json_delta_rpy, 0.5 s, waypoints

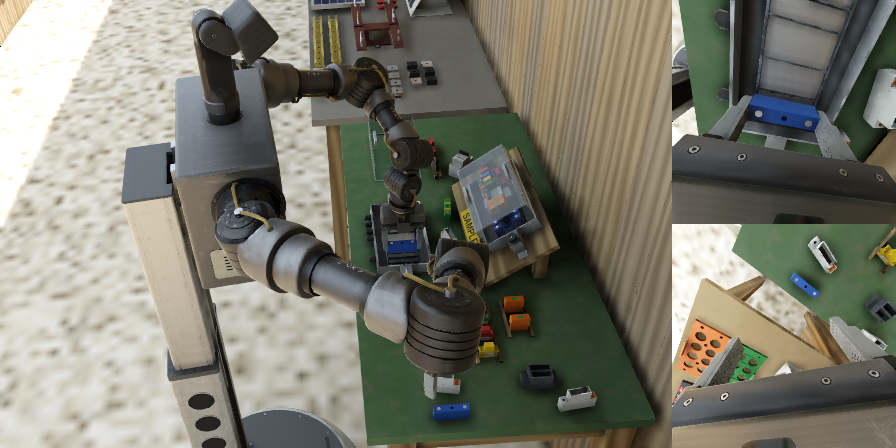R 396 -349 228, 0 0 -100, 75 66 0, 110. L 445 209 54, 0 0 -100, 99 -13 0, 77. Base. Camera 97 -1163 1329, 10 76 -65, 98 -17 -5

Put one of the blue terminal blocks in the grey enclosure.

{"right": {"position": {"x": -0.4, "y": 0.4, "z": 0.2}, "rotation": {"roll": 0.2, "pitch": 0.0, "yaw": 0.2}}, "left": {"position": {"x": 2.0, "y": -0.3, "z": -14.0}, "rotation": {"roll": 0.0, "pitch": 0.0, "yaw": -0.6}, "grip": 0.61}}
